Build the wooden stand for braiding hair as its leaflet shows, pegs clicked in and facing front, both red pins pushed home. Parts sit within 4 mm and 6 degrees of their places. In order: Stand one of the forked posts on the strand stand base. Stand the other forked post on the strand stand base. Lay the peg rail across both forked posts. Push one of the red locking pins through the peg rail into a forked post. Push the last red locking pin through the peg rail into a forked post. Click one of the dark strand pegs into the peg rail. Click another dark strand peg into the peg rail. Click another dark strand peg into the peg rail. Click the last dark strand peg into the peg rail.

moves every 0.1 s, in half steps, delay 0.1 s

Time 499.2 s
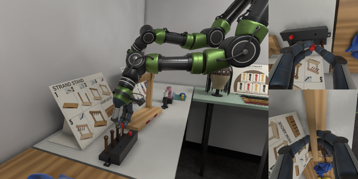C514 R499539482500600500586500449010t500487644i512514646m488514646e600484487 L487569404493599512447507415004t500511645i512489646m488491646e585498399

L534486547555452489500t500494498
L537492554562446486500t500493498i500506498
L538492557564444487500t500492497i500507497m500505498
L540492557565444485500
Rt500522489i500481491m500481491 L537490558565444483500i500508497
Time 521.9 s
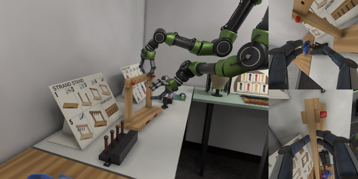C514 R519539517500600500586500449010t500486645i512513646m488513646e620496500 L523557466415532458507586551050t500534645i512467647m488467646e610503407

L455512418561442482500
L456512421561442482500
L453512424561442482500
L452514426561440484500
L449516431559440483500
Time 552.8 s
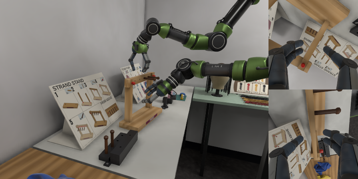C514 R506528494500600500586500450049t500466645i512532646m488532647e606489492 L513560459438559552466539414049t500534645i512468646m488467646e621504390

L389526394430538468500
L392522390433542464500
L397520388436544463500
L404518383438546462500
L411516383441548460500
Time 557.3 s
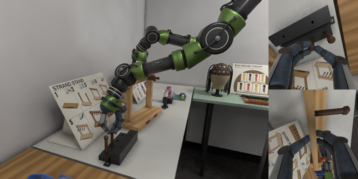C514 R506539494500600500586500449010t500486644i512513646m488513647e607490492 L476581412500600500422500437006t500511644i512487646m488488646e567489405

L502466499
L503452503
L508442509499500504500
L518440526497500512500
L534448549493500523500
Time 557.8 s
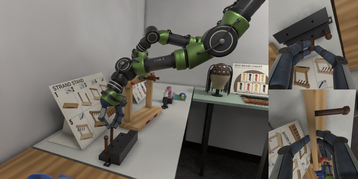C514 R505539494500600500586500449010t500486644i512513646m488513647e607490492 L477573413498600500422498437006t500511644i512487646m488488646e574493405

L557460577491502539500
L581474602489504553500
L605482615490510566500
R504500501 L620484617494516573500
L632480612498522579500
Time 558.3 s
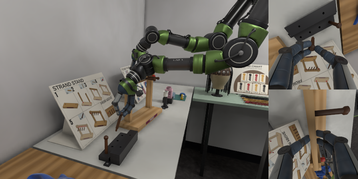C514 R506539494500600500586500449010t500486644i512513646m488513647e607490492 L490566431466594493426469441006t500511644i512487646m488488646e600502404

L636474605504528580500
L635466597508534581500
L628460590512542580500
L619452588515546577500
L608448589518550576500
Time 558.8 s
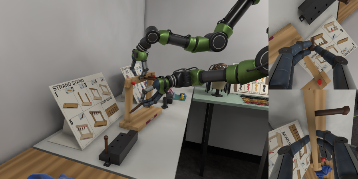C514 R506539494500600500586500449010t500486644i512513646m488513647e607490492 L515559451421561508443432453006t500511644i512487646m488488646e619504391

Rt500522489m500479490 L590444592519552572500
L573442595520554568500
L552444594518548559500
L532452584515540548500
L514466566511530534500
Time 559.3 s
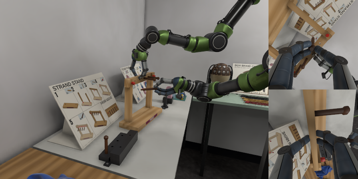C514 R506539494500600500586500449010t500486644i512513646m488512646e607490492 L530548469410519539464416459006t500511644i512487646m488488646e619504390

L502480544507520521500
L497490524
L497496510t500488495i500513495
L499498504
hold
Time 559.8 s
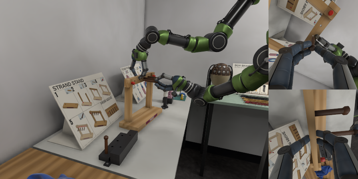C514 R506539494500600500586500449010t500486644i512513646m488512646e607490492 L531543478415503552471413459006t500511644i512487646m488488646e617504396

hold
L502498501
hold
L499498504
L494500507
L487500509
L485500510
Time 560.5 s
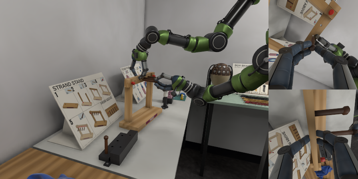C514 R506539494500600500586500449010t500486644i512513646m488512646e607490492 L530543479415503552471413459006t500511644i512488646m488488646e616504396

L487500509
L491498508
L495498505
hold
hold
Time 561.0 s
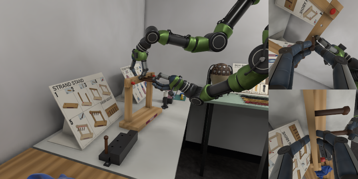C514 R506539494500600500586500449010t500486644i512513646m488512646e607490492 L527543481415503552471413459006t500511644i512488646m488488646e614504399

hold
hold
hold
L502500499
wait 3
L502500501
L499500504
L495500505
L490500506
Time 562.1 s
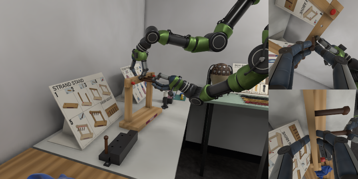C514 R506539494500600500586500449010t500486644i512513646m488512646e607490492 L527543481415503552471413459006t500511644i512488646m488488646e614504400

L490500507
L492498506
hold
R504500499
hold
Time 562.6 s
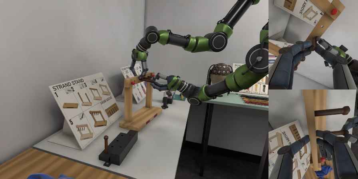C514 R506539494500600500586500449010t500485644i512512646m488512646e607490492 L525543481415503552471413459006t500511644i512488646m488488646e613504401

hold
R507500498 L495496505
R507500496t500522490m500479489 L489496509
R510500494 L484494512
R512500495 L484496512i500514494
R514500494 L485496510
R515500492t500524489i500486494m500481491 L487496511
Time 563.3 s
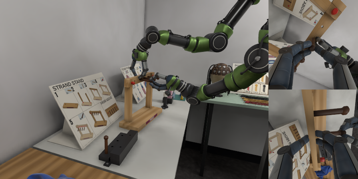C514 R506539494500600500586501449010t500484645i512511645m488511645e607490492 L524543482415504552471413459006t500511644i512488646m488489645e612504402

R513500491
hold
R505502495499500498500 L497494503
R502502499 L502494501
R500502500 L505494497
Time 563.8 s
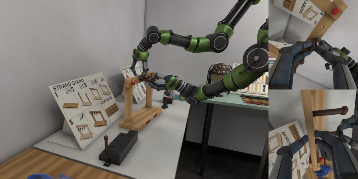C514 R506539493500600500586501449010t500482645i512510645m488509645e608490492 L523543483415504552471413459006t500511644i512488645m488489645e612504402

R498502501 L507496498
L507498498
Rt500525488
hold
hold
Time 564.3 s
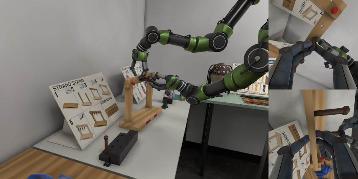C514 R506539494501600500586499449010t500485645i512512646m488512646e607490492 L524543483415503552471413459006t500512644i512488645m488489645e612504402

R502498501
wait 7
R502500501t500517493i500489496m500485494 Lt500492497i500510496m500507498
R502502501500502500500t500505498i500497499m500495498 L505500497498500501500t500498499i500503499m500502499
Rt500499500i500501500m500501500 L505500497499500502500t500501500i500499500m500499500
R502502501500500500500t500498500i500502500m500502500 Lt500502500i500498500m500498500
R502500501t500497500i500503500m500503500 L505498497t500503500i500497500m500497500
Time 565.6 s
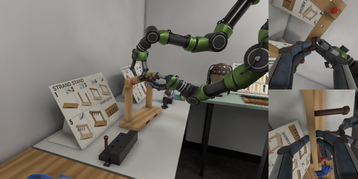C514 R506539494501600500586499449014t500483645i512514646m488514646e607490492 L524543482415503552472413459010t500514645i512486646m488487646e612504402

R502494501t500496500i500505500m500504500 L507498496501500498500t500504500i500496500m500495500
R502482499t500486500i500514500m500515500 L514500487t500514500i500485500m500485500
R499468496t500485500i500516500m500517500 L521504477499498496500t500517500i500483500m500482500
R494450484 L518512459497490489500t500514500
R483438470t500495500i500507500m500507500 L506524441494482477500i500493500
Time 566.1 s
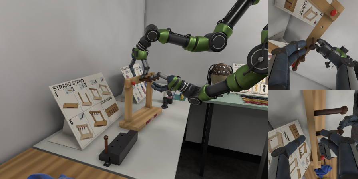C514 R505535493501600500586499449045t500468645i512529646m488530646e606489492 L526544479414506551470414459043t500530645i512470646m488470646e615504398

R473444455 L480538424490472464500m500497500
R466460445 L453550410485462450500t500502501
R471484448 L426554402482456441500
R476500460 L408552399483454435500
R488506476 L396548398484456431500
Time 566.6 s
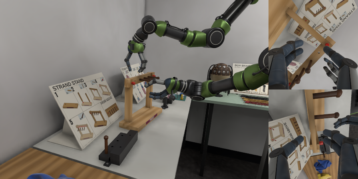C514 R499528483501600500586499449048t500467645i512532646m488532646e599484488 L516555460412540526453423457049t500534646i512468646m488467646e618504392

R496504491 L388544395485456429500
L387538393487460430500
L386534389489464428500
L388530383493470429500
L390526375496474428500
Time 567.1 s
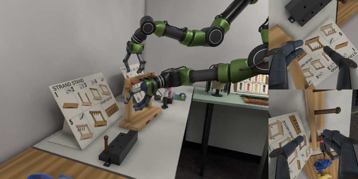C514 R499528482501600500586499449048t500467645i512532646m488532646e598483487 L493565437440580499432449447049t500534646i512468646m488467646e607503401

L397522367500480427500
L406520361504484428500
L423516368506490433500
L441512379508494442500
L462508406508496457500
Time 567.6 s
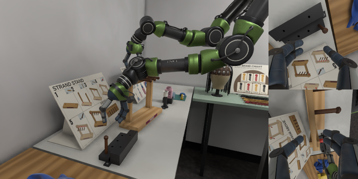C514 R498529482501600500586499449048t500467645i512532646m488532646e598483487 L476570412482598496423483439049t500534646i512468646m488467646e584498404

L477504433506498471500
L491500464505500483500
L498498485
hold
hold
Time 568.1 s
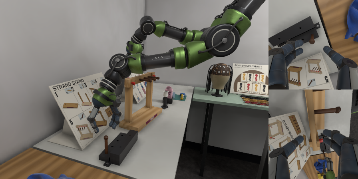C514 R498529482501600500586499449048t500467645i512532646m488532646e599483487 L472571401500600501422500438049t500534646i512468646m488467646e569490400

hold
hold
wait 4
R504506501t500505500i500496500m500495500 L504504501t500491500i500508501m500508501
R504514501 L504512501498500499500t500488500i500511501m500511501
R504528501i500496500m500495500 L503526503t500487500i500512500m500512500
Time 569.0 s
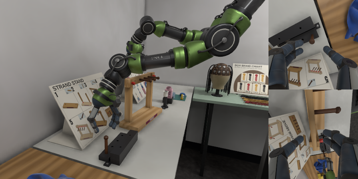C514 R498529482501600500586499449047t500468645i512531646m488531646e599483487 L472572401500600501422500438047t500533646i512469646m488468646e568490400

R504536501499500502500t500504500i500496500m500495500 L501534502t500487500i500513500m500513500
R503540503t500504500i500496500m500495500 L504540501t500488500i500512500m500513500
R503536503t500504500i500496500m500495500 L504536501t500495498i500504499m500505499
R503528503t500504500i500496500m500495500 L504526501t500497500i500503500m500503500
R504518501t500504500i500496500m500495500 L504516501t500496499i500504499m500504499
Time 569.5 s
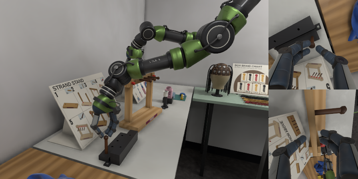C514 R498536482500600500586500449032t500475645i512525646m488523646e600484487 L472580401500600500422500438011t500514645i512486646m488486647e563487401

Rt500504500i500496500m500495500 L504506501t500490496i500509497m500509497
Rt500504500i500496500m500495500 L504502501t500484493i500513495m500513495
R504500501t500504500i500496500m500495500 Lt500484493i500513495m500513495
Rt500504500i500496500m500495500
Rt500504500i500496500m500495500 Li500513495m500512495
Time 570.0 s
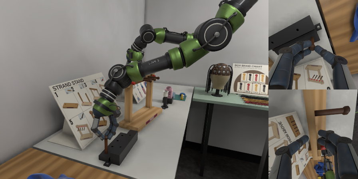C514 R499538482500600500586500449019t500481645i512519646m488516647e600484487 L472581401500600500422500438006t500511644i512487646m488488646e562486401

Rt500504500i500496500m500495500 Lt500486494
Rt500502500i500496500m500499500
Rt500499500i500496500m500500499
Ri500496500m500500499
Rt500504499i500498500m500496499
Rt500515494i500492497m500488496
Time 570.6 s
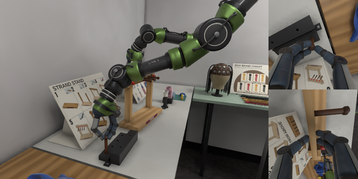C514 R499538482500600500586500449015t500482646i512514646m488514647e600484487 L472581401500600500422500438006t500511644i512487646m488488646e562486401

Rt500523489i500486493m500482493
R502500501t500524487i500482491m500480491 L504496501
R502500501 L504492501
R502500501t500522489 L506480502t500487494i500512495m500511495
L504466501
